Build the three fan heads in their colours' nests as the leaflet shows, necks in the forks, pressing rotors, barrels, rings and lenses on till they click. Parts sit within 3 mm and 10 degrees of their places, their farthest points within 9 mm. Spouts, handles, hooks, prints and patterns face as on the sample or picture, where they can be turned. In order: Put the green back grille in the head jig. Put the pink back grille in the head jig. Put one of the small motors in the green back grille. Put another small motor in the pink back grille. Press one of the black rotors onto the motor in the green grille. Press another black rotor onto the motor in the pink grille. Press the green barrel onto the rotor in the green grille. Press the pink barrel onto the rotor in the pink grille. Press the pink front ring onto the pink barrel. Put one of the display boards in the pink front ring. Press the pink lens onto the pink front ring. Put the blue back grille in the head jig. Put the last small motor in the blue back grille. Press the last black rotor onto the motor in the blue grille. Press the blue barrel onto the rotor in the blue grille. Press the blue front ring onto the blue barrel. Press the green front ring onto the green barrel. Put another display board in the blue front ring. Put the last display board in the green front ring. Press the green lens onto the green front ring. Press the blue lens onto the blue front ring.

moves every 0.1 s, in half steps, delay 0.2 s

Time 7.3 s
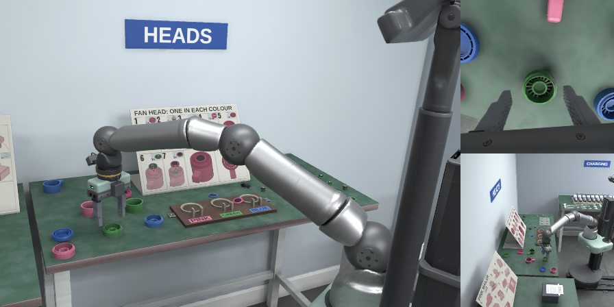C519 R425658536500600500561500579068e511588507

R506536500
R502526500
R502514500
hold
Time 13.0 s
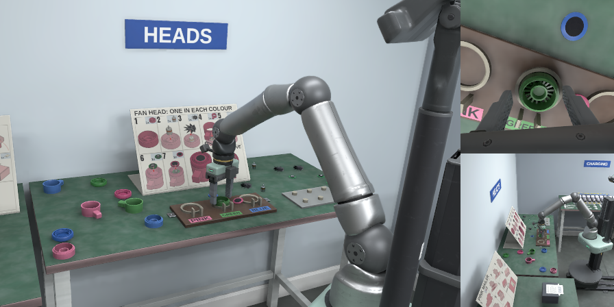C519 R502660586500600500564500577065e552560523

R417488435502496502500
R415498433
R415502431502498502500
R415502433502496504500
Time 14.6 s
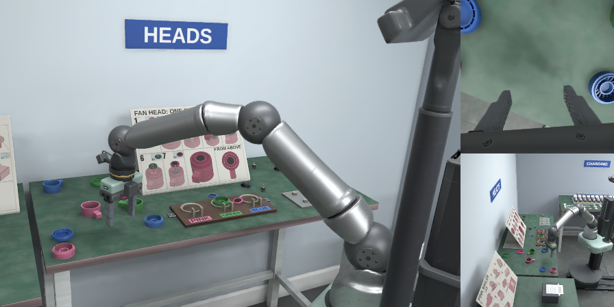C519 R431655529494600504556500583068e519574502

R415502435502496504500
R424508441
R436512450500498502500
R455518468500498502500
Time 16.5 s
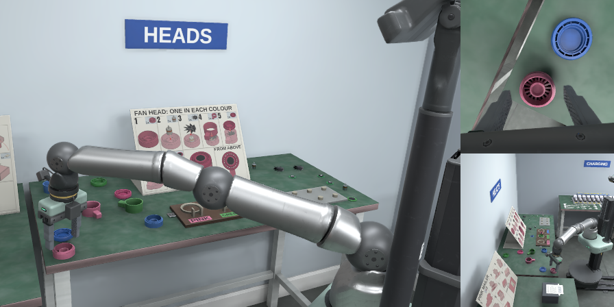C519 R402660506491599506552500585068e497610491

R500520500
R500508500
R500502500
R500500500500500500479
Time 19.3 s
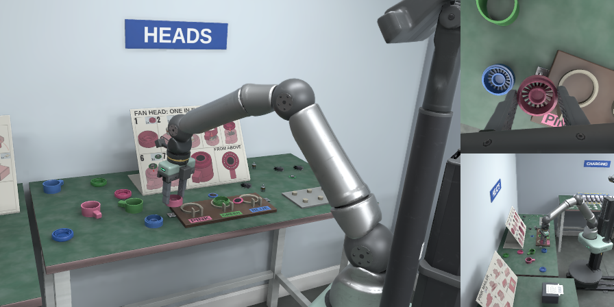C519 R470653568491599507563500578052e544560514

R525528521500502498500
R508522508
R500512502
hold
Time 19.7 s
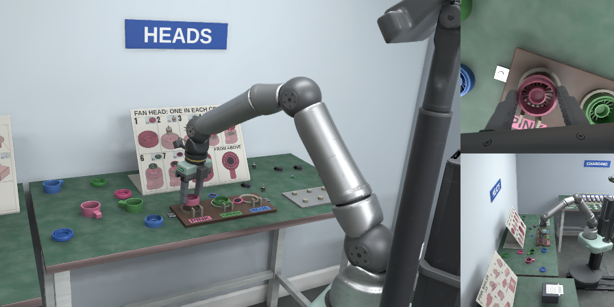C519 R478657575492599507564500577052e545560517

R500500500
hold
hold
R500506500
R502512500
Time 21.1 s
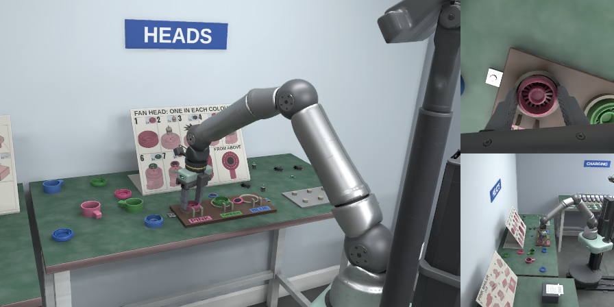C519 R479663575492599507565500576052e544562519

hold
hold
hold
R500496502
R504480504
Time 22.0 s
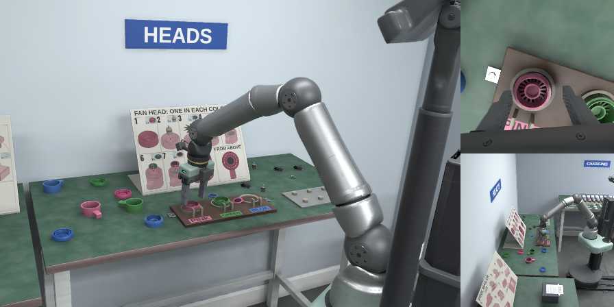C519 R481658577492599507565500576066e545560518

R581492567498506496500
R583500567498506496500
R583500565498504496500
R581500567498504496500
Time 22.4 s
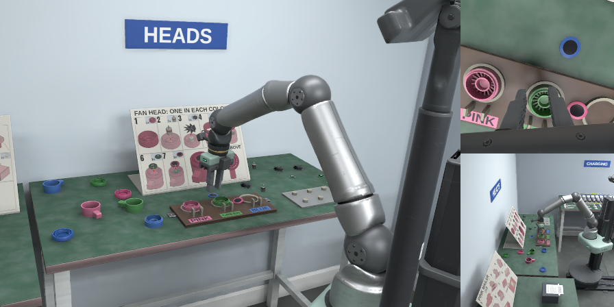C519 R498654591495600505568500573028e552559522

R581500567498506498500
R583500567496506498500
R583500565496506496500
R581502567498506496500
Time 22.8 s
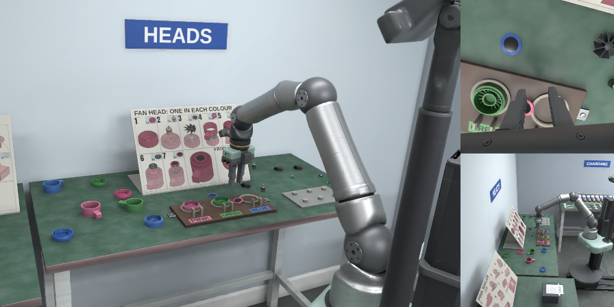C519 R519654608497600502571501570028e559562532

R579502565498504498500
R566508556498504498500
R552516542
R531520525500502498500
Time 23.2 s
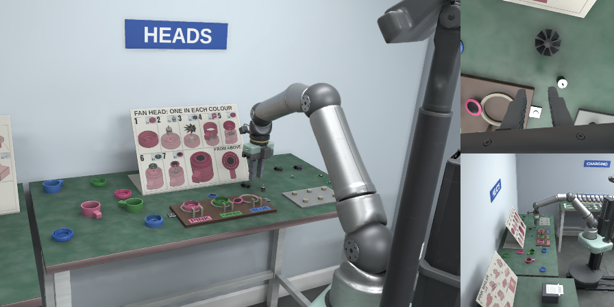C519 R534655620499600500573501568028e563566538

R514518511
hold
R502504500
R500500500
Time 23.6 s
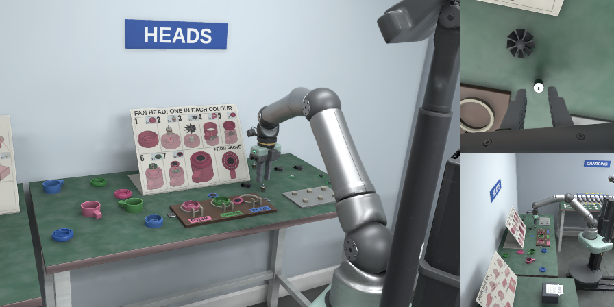C519 R539658625500600500574500567028e565570543

hold
R500502500
R500514500
R502526500
R502526500
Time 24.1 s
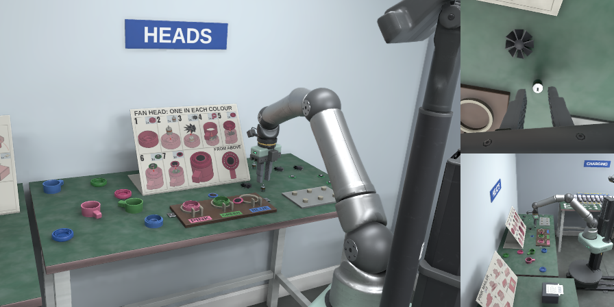C519 R540659625500600500574500567028e565570543

R500518500
hold
hold
R500500500500500500472
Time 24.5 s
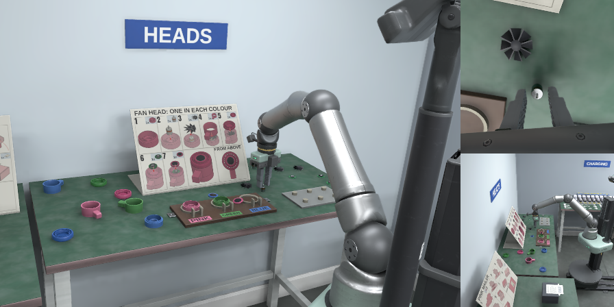C519 R540664625500600500574500567028e564572545

hold
hold
hold
hold
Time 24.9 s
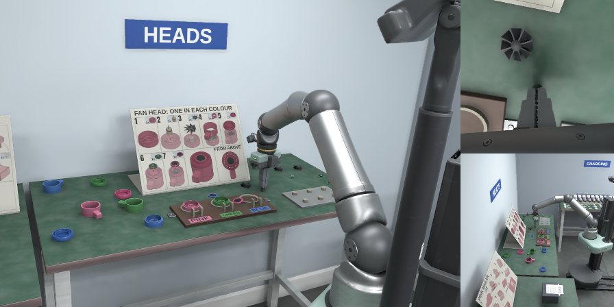C519 R540664625500600500574500567001e564572545

hold
R494484492
R483468481
R462464459
R444470442e490468460
R431474433
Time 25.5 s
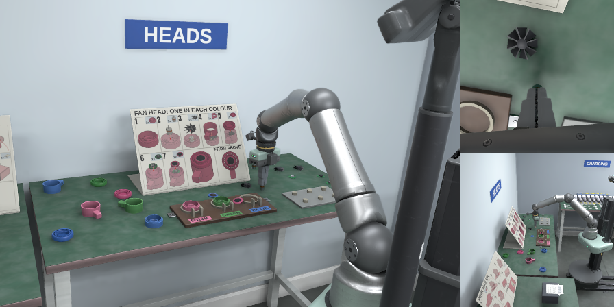C519 R537659622500600500574500567001e563568540

R431480429
R429484427
R429486429
R431486431
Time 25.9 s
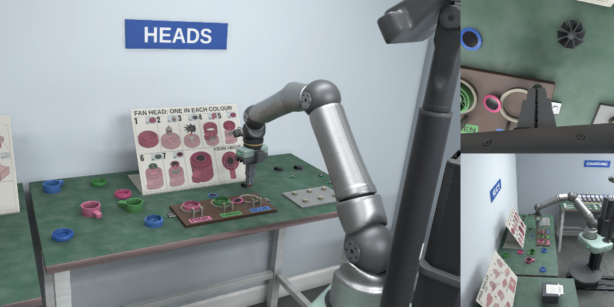C519 R524655609500600500574500567001e561563533

R433488432
R444496442
R456506456
R473514473
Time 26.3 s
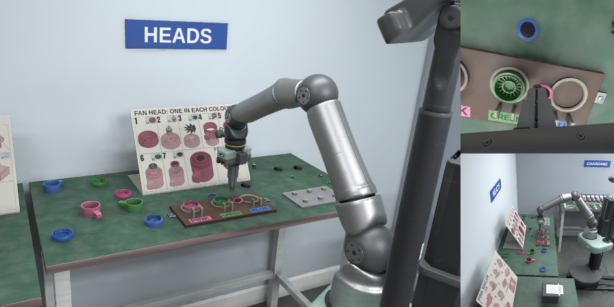C519 R509652593500600500574500567001e556559524

R487516486
hold
hold
R500500500
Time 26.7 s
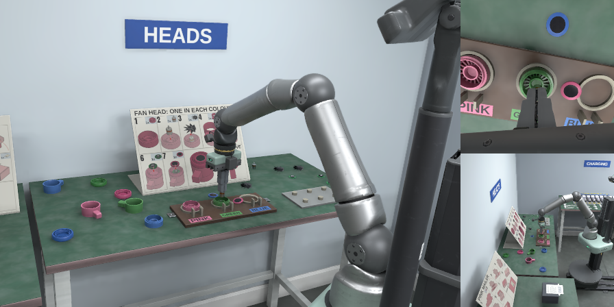C519 R503654586500600500574500567001e554558522

hold
R500502500
R500506500
R500512500
R500516500
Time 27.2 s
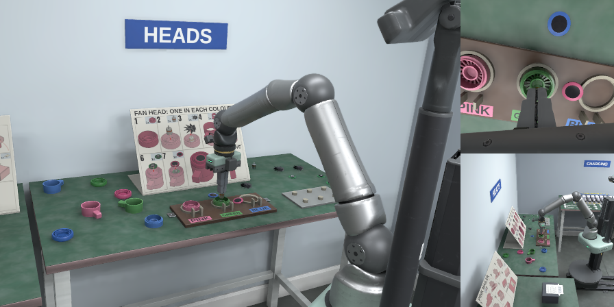C519 R503655586500600500574500567001e554558522

R500516500
R500516500
R500516500
R500514500
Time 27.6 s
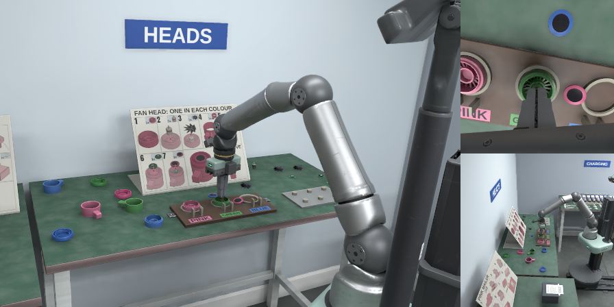C519 R503659586500600500574500567001e553559523

R500516500
hold
hold
hold
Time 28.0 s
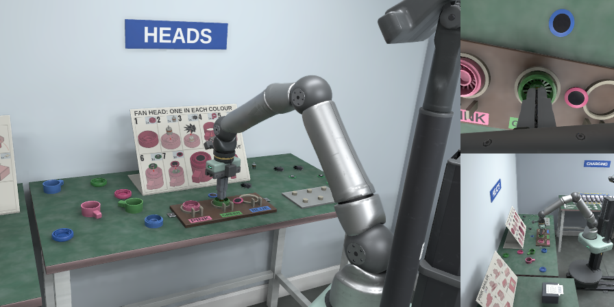C519 R503660586500600500574500567001e553560523

R500506500
R500502500500500500515
hold
R500500500
hold
R500496502
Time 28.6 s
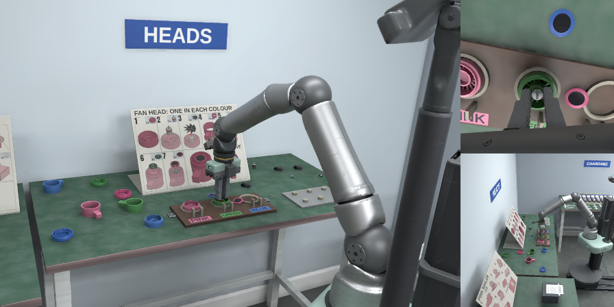C519 R503660586500600500574500567016e553560523

R502478502
R510458506500502500500
R539446517500506500500
R567450529500508500512
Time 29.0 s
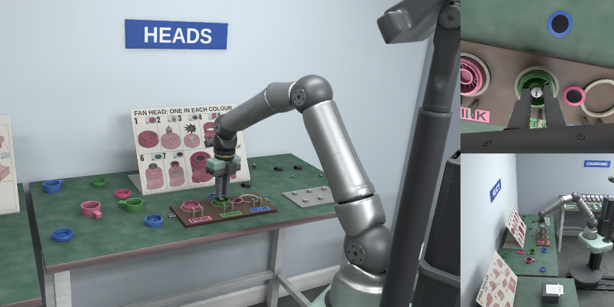C519 R503657587500600500574500567016e553559523

R588472539498510500500
R596494542498512500500
R598504546500512500500
R600504544502512500500
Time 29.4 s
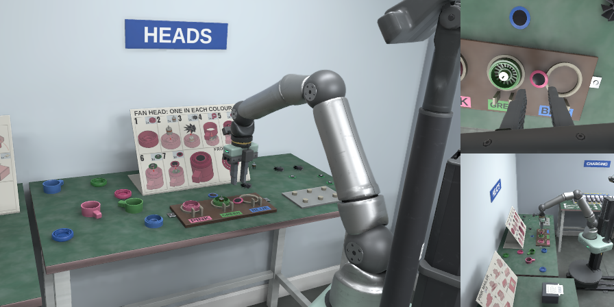C519 R518649594500600500579501562028e560556521

R600506544500512500500
R598506544500512500500
R598506544500512498500
R600506544500512498500
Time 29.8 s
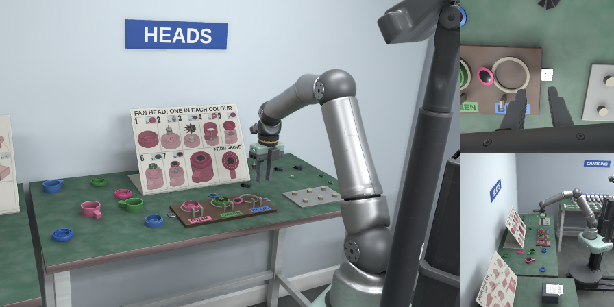C519 R543650605499600500585501553028e569556526

R598506544500512500500
R598506544500512500500
R598506544500512500500
R600506544500512500500
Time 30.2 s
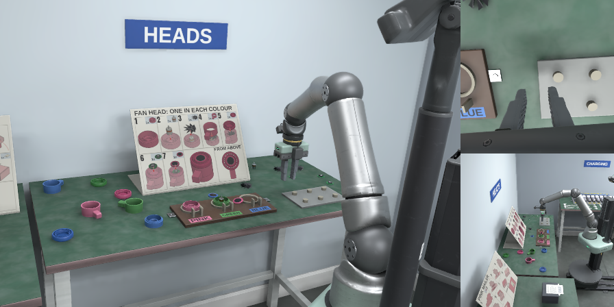C519 R562651614499600500589501546028e573557530

R598506544500512500500
R598506544500512498500
R600506544500512498500
R600506544502512500500
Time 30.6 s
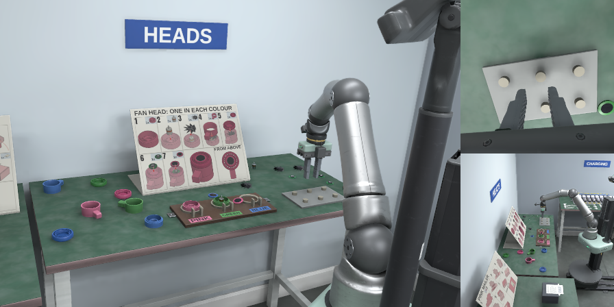C519 R587652625500600499593501537028e582564540

R596508544502512500500
R594510542500512500500
R581514535500510500500
R565518528502508500500
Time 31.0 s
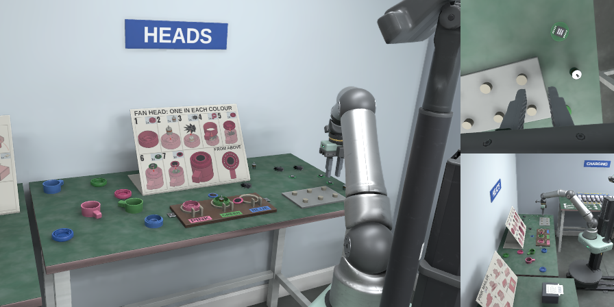C519 R606653633500600500596500529028e589570547

R537520519
R516520509
R504512502
hold
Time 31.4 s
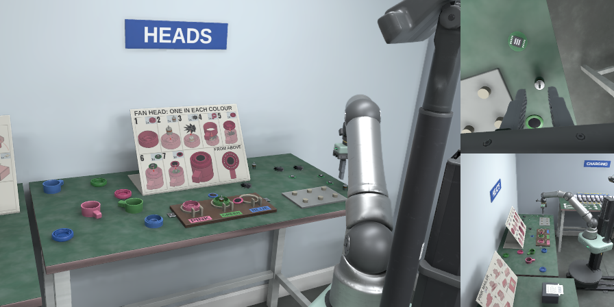C519 R618658639499600500597501524028e596578553

R500500500
hold
R500502500
R500514500
R502526500
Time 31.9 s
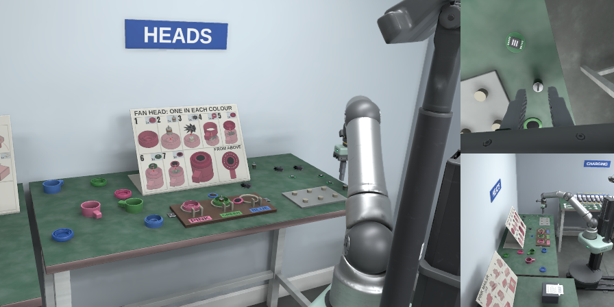C519 R618659639500600500597500524028e596578554

R502526500498500500500
R500518500
R500508500
R500502500
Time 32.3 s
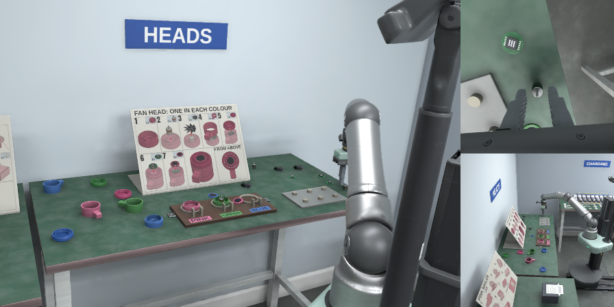C519 R618664639500600499597501524028e596580555

hold
R500500500500500500472
hold
hold
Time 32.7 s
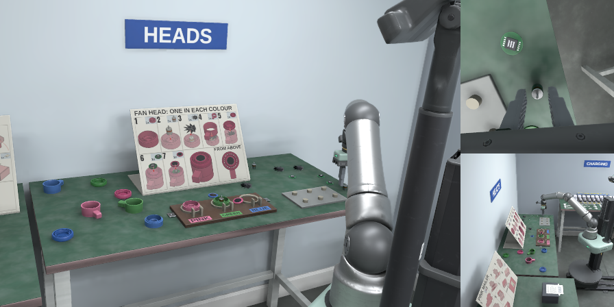C519 R618664639500600500597501524013e596580555

hold
hold
hold
R494478496
R482458491
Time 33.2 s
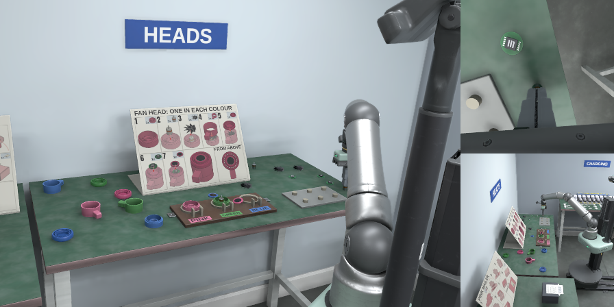C519 R618664639500600500597501524001e596580555

R451454478
R421466465
R404476458
R402488456
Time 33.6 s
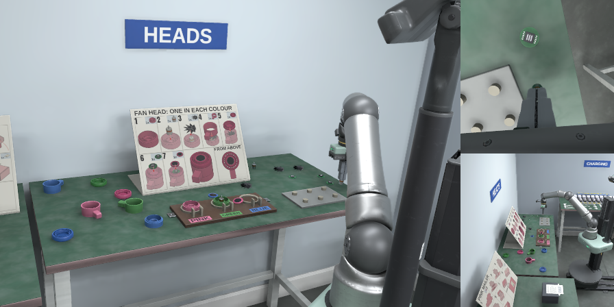C519 R611656635500600500597501524001e593575551

R400494456
R400494456
R402494456
R402494454
